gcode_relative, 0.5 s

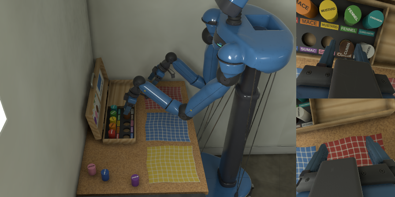R 435 -251 959, 57 0 -82, 0 -100 0, 94. L 595 -28 907, 37 0 -93, -1 -100 0, 47. Base. Camera 513 1513 2154, -3 -80 -60, -100 3 1

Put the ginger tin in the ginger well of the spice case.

T2 G91 G1 X30.9 Y76.1 Z6.9 A0.0 B0.1 C0.0 S52.4
